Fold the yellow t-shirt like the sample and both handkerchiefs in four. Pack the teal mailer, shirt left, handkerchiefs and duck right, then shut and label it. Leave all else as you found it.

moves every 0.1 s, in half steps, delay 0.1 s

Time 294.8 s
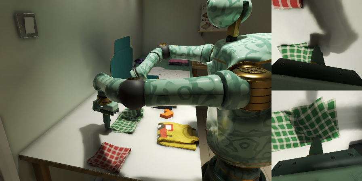C521 R504621464500600500525500597000e541548524 L466621436500600499413500549000e500553374

hold
hold
hold
L502500499
R503504500 L502506499
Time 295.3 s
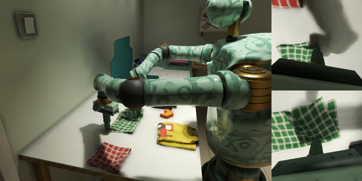C521 R504621464500600500525500597000e541548524 L466621436500600499413500549000e500553374

R504510499501500502500 L503512500502498499500
L501510502
R502504499
L502504499
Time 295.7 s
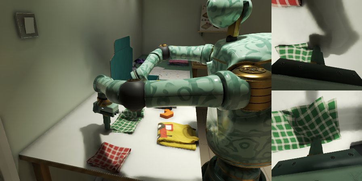C521 R504623464500600500525500597000e541549524 L466623436500600500413500549000e500554374

hold
L502502499
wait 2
L503502498500498500500
L504502495500496500500
R502500499 L504502492500494500500
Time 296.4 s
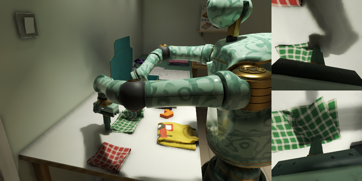C521 R504623464500600500525500597000e541549524 L466623436500600500412500547000e500554373

L506502488500490500500
L506502485500488500500
R500502500 L508502484500488500500
L509502486499488498500
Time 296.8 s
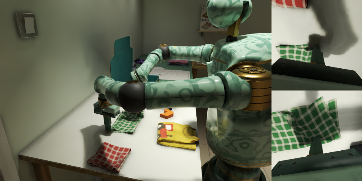C521 R504623464500600500525500597000e541549524 L467623433499600501408499540000e500554370

L509502486499488498500
L510502487499486498500
L512502486500486500500
R500500500 L511502484500486500500
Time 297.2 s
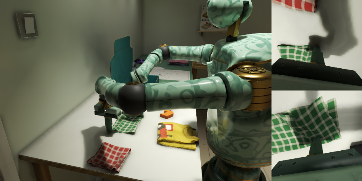C521 R504623464500600500525500597000e541549524 L469623431500600501405499531000e500554366

L510502487500488500500
L508502491499490498500
R502502499 L507502492
L504502495500496500500
